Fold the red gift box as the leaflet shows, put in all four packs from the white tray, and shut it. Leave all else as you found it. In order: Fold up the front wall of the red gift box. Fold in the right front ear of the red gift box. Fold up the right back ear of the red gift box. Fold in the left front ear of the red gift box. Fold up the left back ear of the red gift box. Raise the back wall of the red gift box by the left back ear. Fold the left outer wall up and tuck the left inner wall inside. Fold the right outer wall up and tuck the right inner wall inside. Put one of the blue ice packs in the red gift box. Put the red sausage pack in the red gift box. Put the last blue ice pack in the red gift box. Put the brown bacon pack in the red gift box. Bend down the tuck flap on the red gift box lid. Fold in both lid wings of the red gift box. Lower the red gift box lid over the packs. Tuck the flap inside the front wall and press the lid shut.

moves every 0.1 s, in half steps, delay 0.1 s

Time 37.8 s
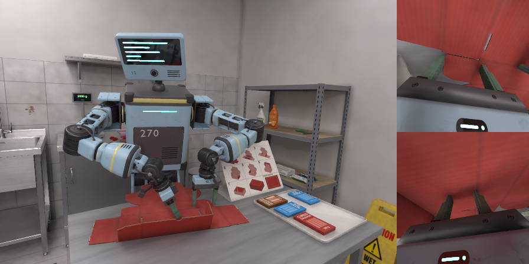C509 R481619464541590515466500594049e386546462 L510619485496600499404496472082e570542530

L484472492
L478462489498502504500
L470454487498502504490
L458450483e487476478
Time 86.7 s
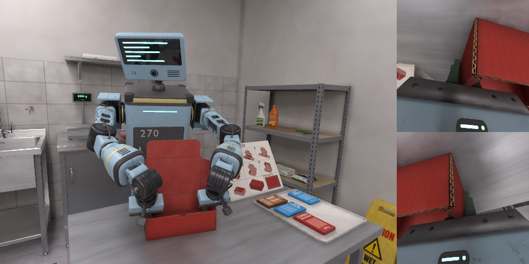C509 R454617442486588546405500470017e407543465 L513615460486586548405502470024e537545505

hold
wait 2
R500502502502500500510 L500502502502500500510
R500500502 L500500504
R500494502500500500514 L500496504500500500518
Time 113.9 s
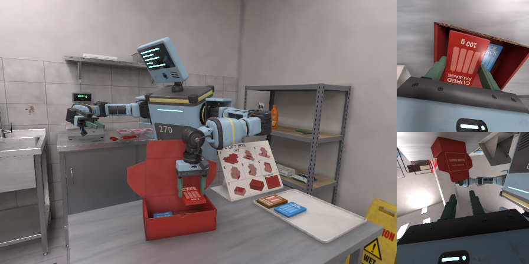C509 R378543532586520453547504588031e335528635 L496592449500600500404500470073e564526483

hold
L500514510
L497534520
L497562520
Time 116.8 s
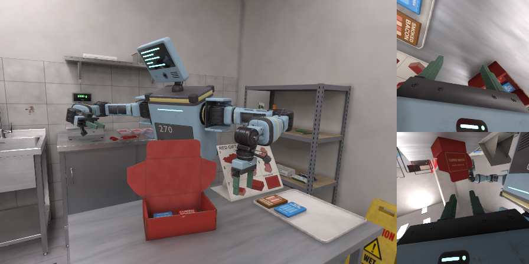C509 R378543532586520453547504588031e335528635 L551592463500600500438500421087e600526517

L631526535500412498500
L633528535500410498500
L629528535500412500500e520502581
L619524533500420500500e514504570
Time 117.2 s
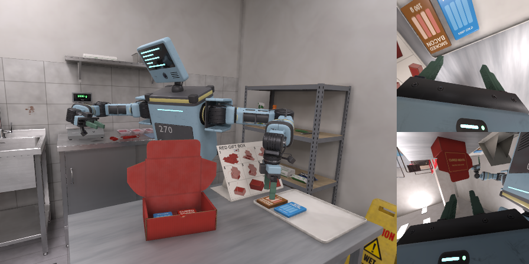C509 R378543532586520453548504588031e335528635 L579598471500600500501500400087e608526538

L609522529500428500500e509504554
L585518522500442498500e505500536
L562514518500458498500e501502520
L532506509500478498500
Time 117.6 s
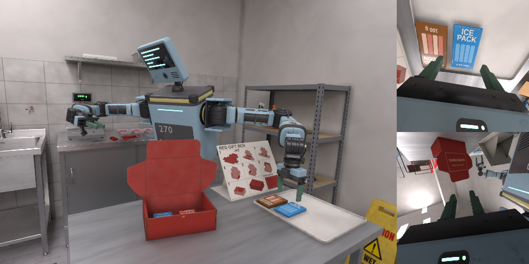C509 R378543532586520453547504588031e335528635 L600603477500600500548500412087e610527550

hold
L500498498500500500500
L498500500
L498502500
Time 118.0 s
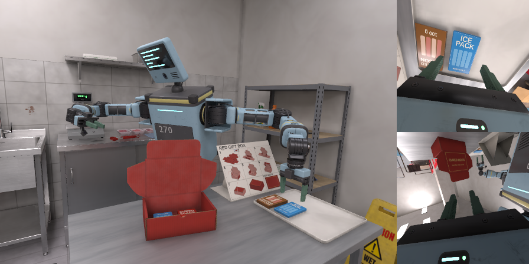C509 R378543532586520453548504588031e335529635 L603603478500600500554500416087e610527551

L500512498
L500526494
L500542492
L500548494
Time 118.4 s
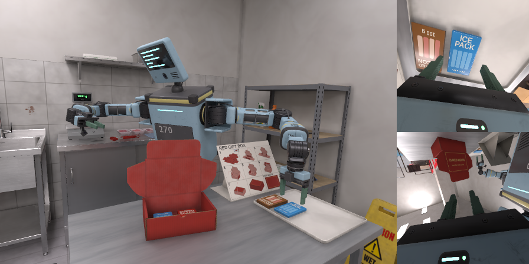C509 R378543532586520453547504588031e335529635 L603607477500600500553500415087e610527550

L500544496
L500534498
L500526500e498510490
L500522502
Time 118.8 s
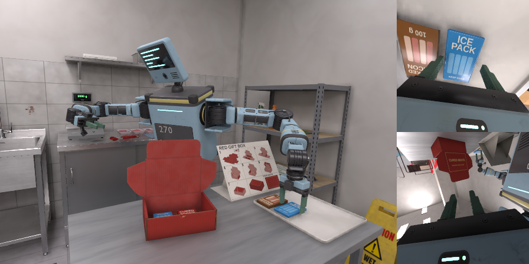C509 R378543532586520453547504588031e335529635 L603616476500600500553500415087e610528545

L500512500
hold
L500500500
L500500500500498500483
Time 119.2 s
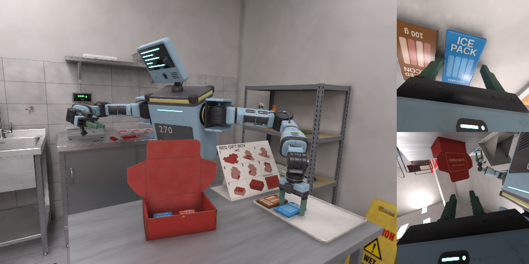C509 R378543532586520453547504588031e335529635 L603618476500600500553500415087e610529545

hold
L500500500500500500500
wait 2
L500500500500500500495
hold
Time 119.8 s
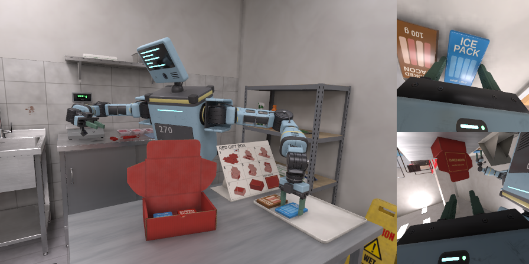C509 R378543532586520453547504588031e335529635 L603618476500600500554500416075e610529545

hold
L500482500
L496460500500502500500
L480440495500512500500
L456432489500528500500
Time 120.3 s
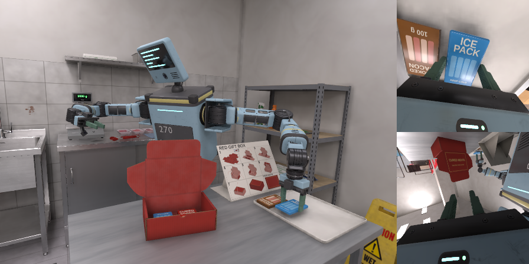C509 R378543532586520453547504588031e335529635 L602613476500600500552500415075e610528546

L417440478500554500500e497498478
L385456469500578500500e493500456
L367462465500592500500e486500432
L361464462502596502500e480498419
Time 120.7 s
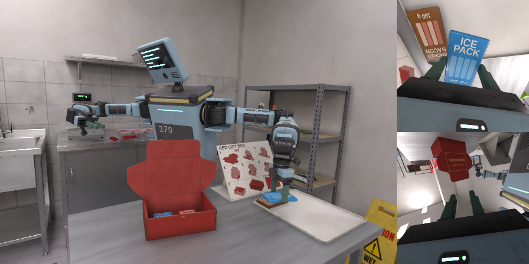C509 R378543532586520453547504588031e335528635 L583601471501600499510499400075e609527543

L361466464502594502500e470500409
L359464464500594502500
L359470464500592500500
L357474462500584500500
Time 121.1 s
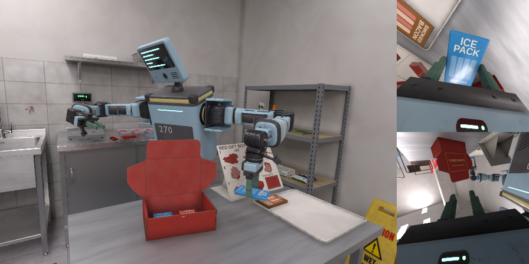C509 R378543532586520453547504588031e335529635 L553593463500600500443500418075e603527524

L357486462500560500500
L357494460500534502500e413492396
L355500460500524502500e399490399
L355502460500522502500
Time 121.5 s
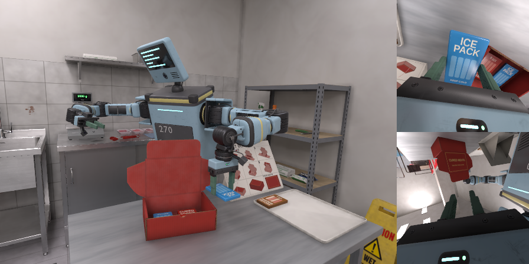C509 R378543532586520453547504588031e335528635 L522590455500600500415501447075e587526500

L357506462500522500500
L359504460498522500500
L369502465498520502500
L385502469500518502500e393500461
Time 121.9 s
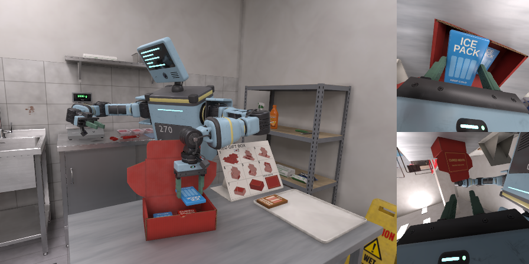C509 R378543532586520453547504588031e335528635 L491591446501600500408501462075e562525483

L413502476500514502500e413498474
L436500482498510500500
L468500491
hold
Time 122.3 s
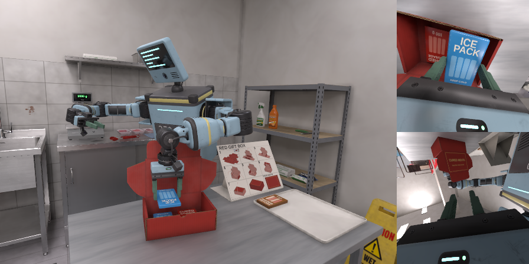C509 R378543532586520453547504588031e335528635 L474592442500600500404500471075e542526477

hold
hold
hold
hold
L498514508
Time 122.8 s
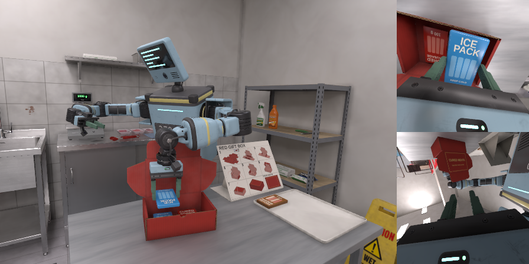C509 R378543532586520453547504588031e335528635 L474592442500600500404500471075e541526476

L496532514
L496556514
L498570512
L500576508
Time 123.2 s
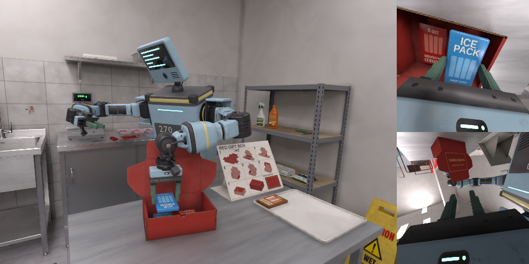C509 R378543532586520453547504588031e335528635 L473598444500600500404500471075e541529476

L500568502e490526502
L500552500
L500534500500500502512
L500518500
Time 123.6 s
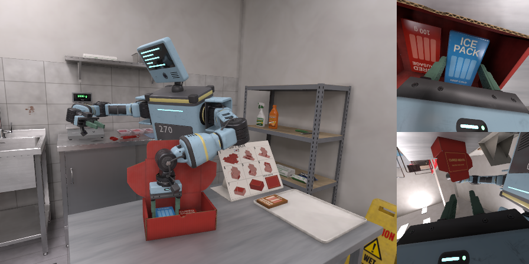C509 R378543532586520453547504588031e335528635 L473613445501600500404500471075e539535477

L500504500500500500500
hold
hold
L500500500
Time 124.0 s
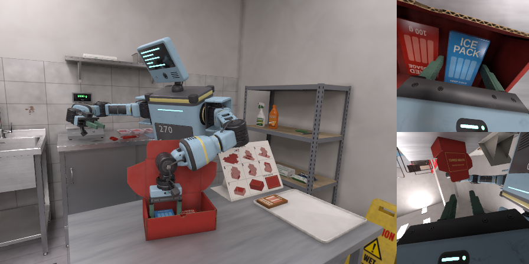C509 R378543532586520453547504588031e335528635 L473615445500600500404500471087e538536477

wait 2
L500478500
L500454498
L500424496
L506406496
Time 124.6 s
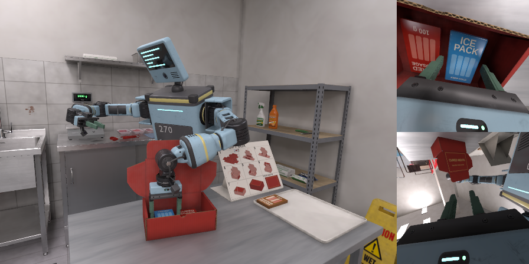C509 R378543532586520453547504588031e335528635 L473610444500600500404500471087e539534477

L530402501500496500500e538450505
L560416508500492500500
L596450518500486500500
L625486527502482498500
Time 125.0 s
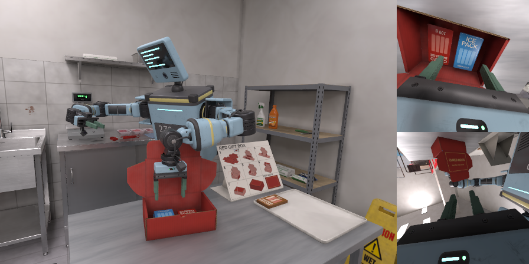C509 R378543532586520453547504588031e335528635 L479591445500600499405500468087e548525478

L639502532502480498500
L639502532500480500500
L639502534500480500500
L639502534500480500500
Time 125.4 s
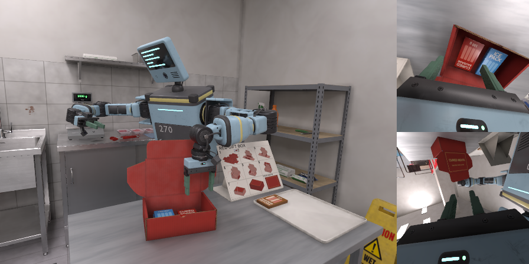C509 R378543532586520453547504588031e335528635 L507589451500600500411500455087e573525489

L639504536500480500500
L635506539500476498500
L629512547502458498500
L621518557502438500500e565508606
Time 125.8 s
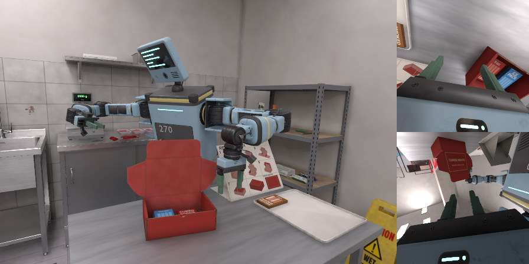C509 R378543532586520453547504588031e335528635 L537590459500600499419499441087e595526509

L612524567500420500500e557510618
L604528575500408498500e547506619
L604528581500402498500e535502621
L602532581500402500500e525504623
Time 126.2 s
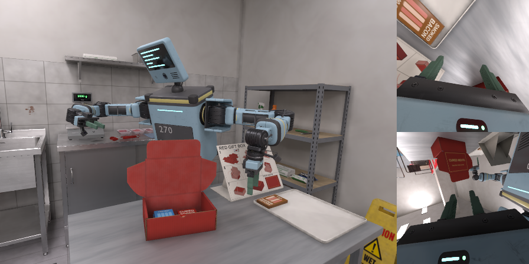C509 R378543532586520453548504588031e335529635 L562595473500600500463499407087e607527534

L596532576502406500500e515502612
L586526570502416500500e505500600
L569522556500432498500e500500578
L549516541500452498500e497502554
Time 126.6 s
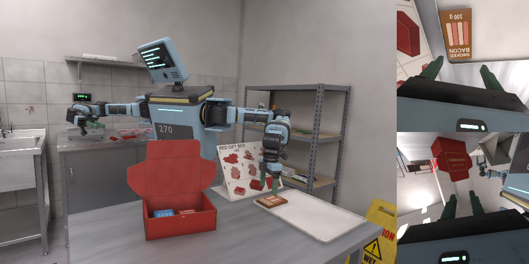C509 R378543532586520453547504588031e335528635 L582601490499600500531500405087e611527558

L526506519500476500500
L510504506502492500500
hold
hold
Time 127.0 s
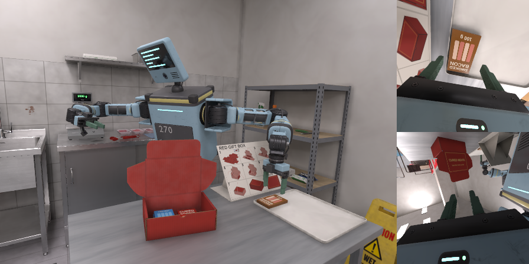C509 R378543532586520453548504588031e335529635 L589604495500600500552500414087e610528566

L498514500500500500476
L498530502500500500460
L498546502500500500460
L498550502500500500473e500512486
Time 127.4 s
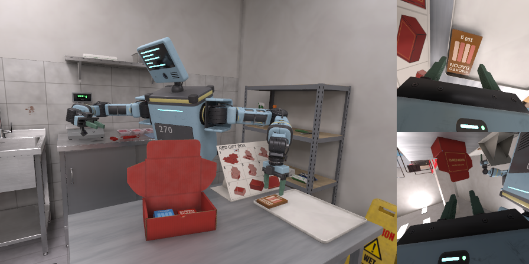C509 R378543532586520453547504588031e335529635 L589607496500600500552500415067e611528565

L500542502e500514492
L500528500
L500514500
hold
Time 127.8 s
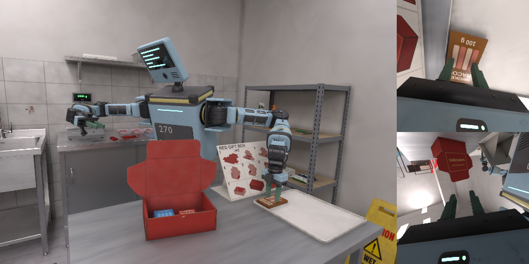C509 R378543532586520453547504588031e335529635 L588616496500600500552500415040e611530562

hold
L504502494
L508502486
L510502482
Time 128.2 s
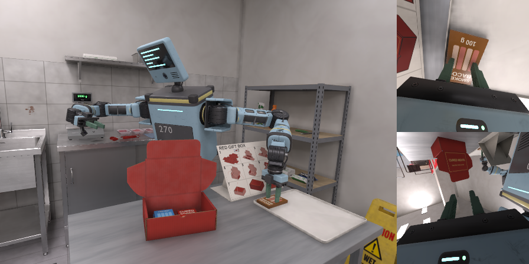C509 R378543532586520453547504588031e335529635 L589616495500600500552500415040e611530562

L510502482
L510502482
L510502484500500500500
L506502490
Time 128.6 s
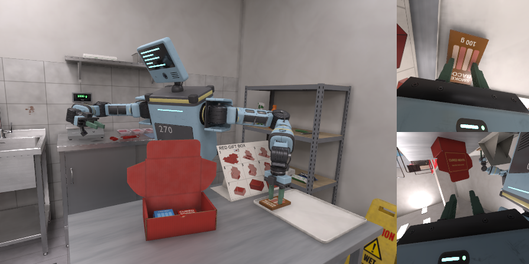C509 R378543532586520453547504588031e335529635 L591616492500600500552500415040e611530559

L502500496
L500492502
L498480504500500500516
L498476504e500502512
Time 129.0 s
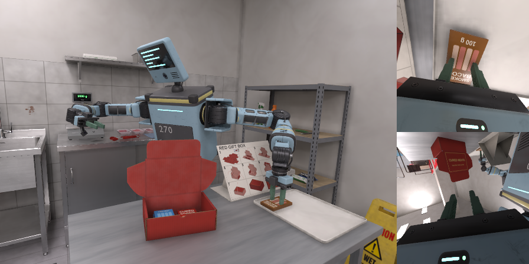C509 R378543532586520453547504588031e335529635 L592616491500600500552500415040e611530558

L498476502500500500531
L500476500
L500478500500500500518
L500478500
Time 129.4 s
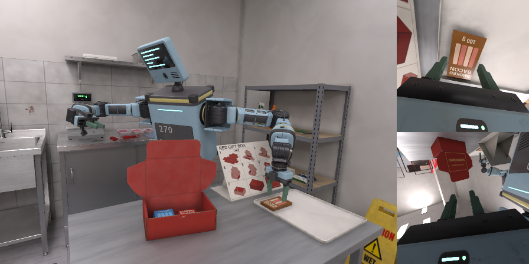C509 R378543532586520453547504588031e335528635 L591610491500600500552500415072e611529561

L500480500
L500488500
L500496500
hold
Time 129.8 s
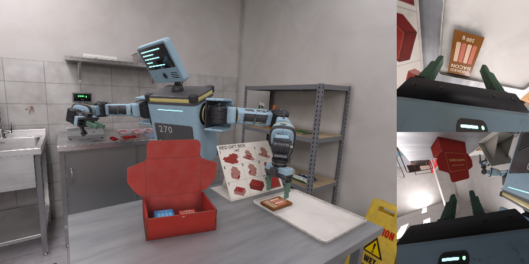C509 R378543532586520453547504588031e335528635 L591606491500600500552500415087e611528562

L500500500
L500502500
L500514498
L500528494500502500500
L500540494e500510486
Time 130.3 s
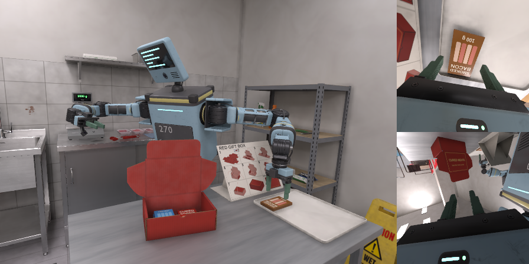C509 R378543532586520453547504588031e335528635 L591608491500600500552500415087e611528561

L500546496e498516482
L500540498
L500530500
L498516500
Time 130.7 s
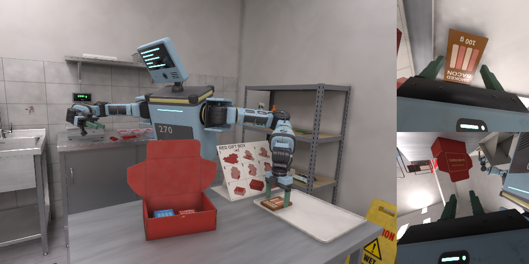C509 R378543532586520453547504588031e335529635 L591617490500600500551500414087e611530558

L500506500
hold
hold
L500500500500500500484
hold
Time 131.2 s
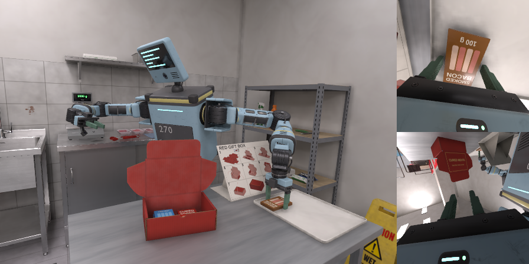C509 R378543532586520453547504588031e335529635 L591619490500600500551500414087e611531557

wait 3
L500500500500500500496
hold
hold
L500482500
L498462498500502500500
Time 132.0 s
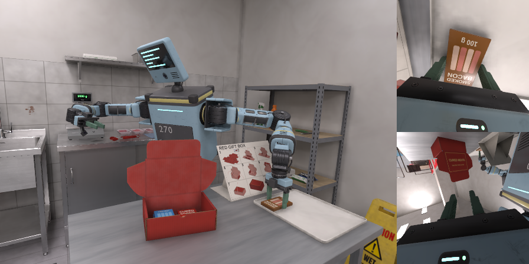C509 R378543532586520453547504588031e335529635 L591619490500600500551500414074e611531557

L486442492500510500500e500496506
L468434481500522500500
L441440462500550500500
L417452446502580500500e496490424
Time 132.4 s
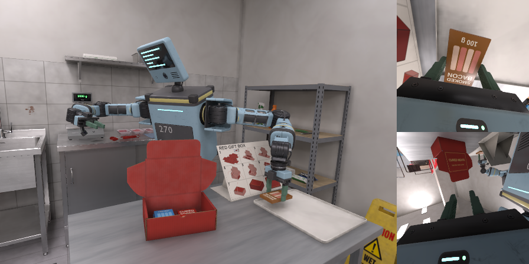C509 R378543532586520453547504588031e335528635 L588608488500600499545500411074e611529558

L402460435500592500500e488498404
L398462433500594500500e483500400
L398464433500594500500e475496395
L396466435500594500500e465494391
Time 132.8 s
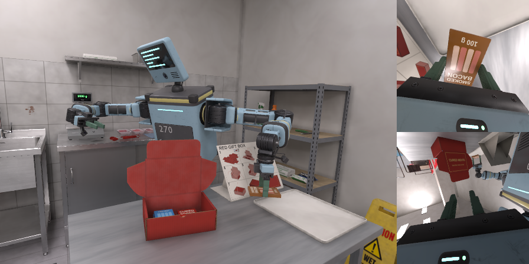C509 R378543532586520453547504588031e335528635 L569598475500600500482500402074e608528539

L392470439500592502500
L387474443500584502500
L379484449500562500500
L367492453498542500500
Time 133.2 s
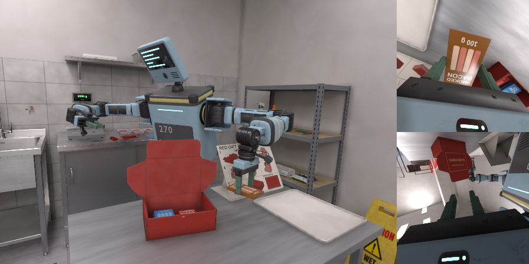C509 R378543532586520453547504588031e335528635 L546592462500600500425500434074e599526516

L361498458498532502500
L365504465500528502500e406490410
L377504471500526500500
L393502475500522500500
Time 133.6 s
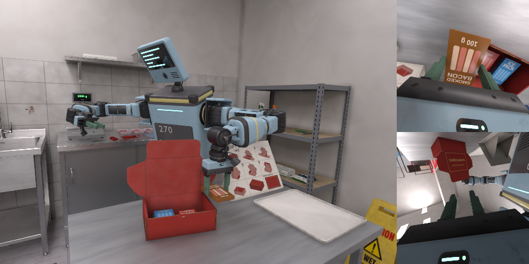C509 R378543532586520453547504588031e335528635 L517591453500600500410500457074e580525494

L418504482500518502500
L442502485500512502500
L470500491498506500500
hold
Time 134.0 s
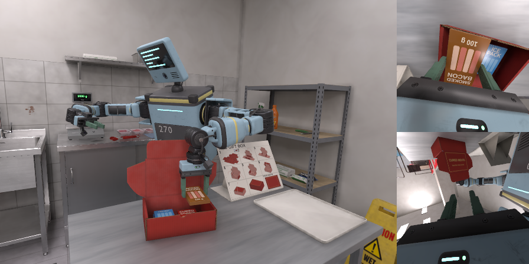C509 R378543532586520453547504588031e335528635 L498592448500600500405500469074e565524484

hold
hold
hold
hold
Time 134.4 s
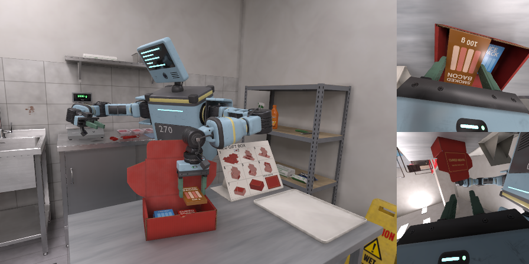C509 R378543532586520453547504588031e335528635 L497592448500600500405500470074e564524484

L498514510
L496530518
L495554520
L496570516502502502500
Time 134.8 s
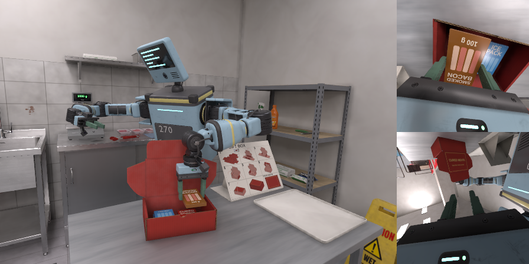C509 R378543532586520453547504588031e335528635 L497596450501600499405500470074e564526484

L498578510e490524496
L500570502500500500500e488520496
L500552500e490516498
L500536500498500500513
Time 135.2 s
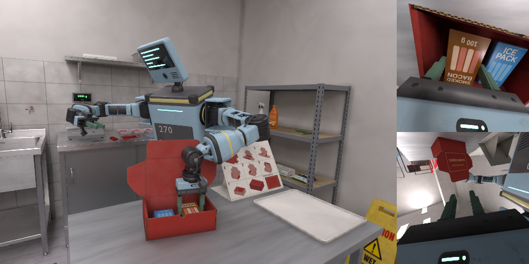C509 R378543532586520453547504588031e335529635 L496612452500600500404500471074e562531483

L500518500
hold
hold
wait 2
L502478498
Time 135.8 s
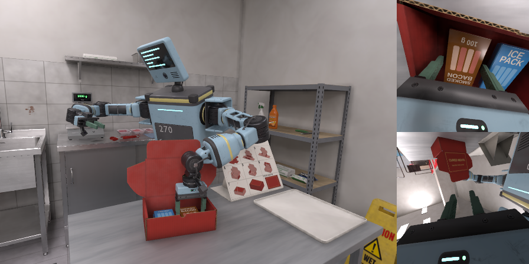C509 R378543532586520453547504588031e335528635 L496615452500600500404500471087e561533483

L502452498
L500420496
L500400492500500500506
L501390472e502458500
